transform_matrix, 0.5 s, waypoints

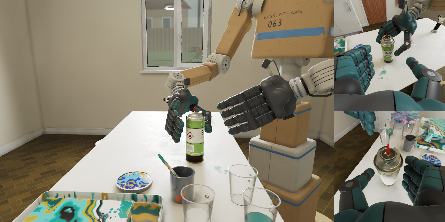R 640 -65 115, 35 75 -57, 90 -43 -1, 87, tips 0 -58 181, 43 55 184, 14 55 184, -14 55 184, -43 55 184. L 589 78 191, 33 -82 -47, -93 -37 0, 100, tips 0 65 180, 43 -61 184, 14 -61 184, -14 -61 184, -43 -61 184. Camera 1227 492 365, -62 -75 -22, -77 64 -1
right matrix: 0.247 0.905 0.346 0.640 0.512 -0.425 0.746 -0.065 0.823 -0.007 -0.568 0.115; gripper: 0.087; thumb: 0.000 -0.058 0.181; index: 0.043 0.055 0.184; middle: 0.014 0.055 0.184; ring: -0.014 0.055 0.184; little: -0.043 0.055 0.184
left matrix: 0.168 -0.930 0.327 0.589 -0.435 -0.368 -0.822 0.078 0.885 -0.004 -0.466 0.191; gripper: 0.100; thumb: 0.000 0.065 0.180; index: 0.043 -0.061 0.184; middle: 0.014 -0.061 0.184; ring: -0.014 -0.061 0.184; little: -0.043 -0.061 0.184

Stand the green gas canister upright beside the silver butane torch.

right matrix: 0.249 0.903 0.350 0.647 0.515 -0.429 0.742 -0.053 0.821 -0.004 -0.572 0.105; gripper: 0.071; thumb: 0.000 -0.050 0.181; index: 0.043 0.046 0.184; middle: 0.014 0.046 0.184; ring: -0.014 0.046 0.184; little: -0.043 0.046 0.184
left matrix: 0.165 -0.930 0.328 0.589 -0.436 -0.367 -0.822 0.078 0.885 -0.007 -0.466 0.192; thumb: 0.000 0.064 0.180; index: 0.043 -0.062 0.184; middle: 0.014 -0.062 0.184; ring: -0.014 -0.062 0.184; little: -0.043 -0.062 0.184
